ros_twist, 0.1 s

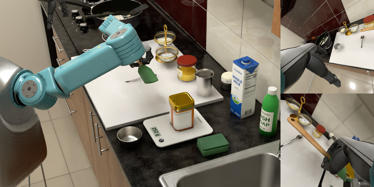R 510 -366 161, 0 0 -100, 71 -71 0, 3, tips 18 34 106, 19 59 107, 6 45 63. L 495 -26 314, 0 0 -100, -100 0 0, 96, tips 15 12 123, 21 -106 124, 4 -106 125. Camera -863 -1063 1056, 74 38 -55, 42 -90 -6

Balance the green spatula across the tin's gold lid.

right_twist: {linear: {x: -0.087, y: -0.204, z: 0.049}, angular: {x: 0.00, y: 0.00, z: 0.00}}
right_gripper: {position: 0.000}
right_thumb: {thumb_x: 0.000, thumb_y: 0.000, thumb_z: 0.000}
right_index: {index_x: 0.000, index_y: 0.000, index_z: 0.000}
right_middle: {middle_x: 0.000, middle_y: 0.000, middle_z: 0.000}
left_twist: {linear: {x: 0.000, y: 0.000, z: 0.000}, angular: {x: 0.00, y: 0.00, z: 0.00}}
left_gripper: {position: 0.096}
left_thumb: {thumb_x: 0.000, thumb_y: 0.000, thumb_z: 0.000}
left_index: {index_x: 0.000, index_y: 0.000, index_z: 0.000}
left_middle: {middle_x: 0.000, middle_y: 0.000, middle_z: 0.000}
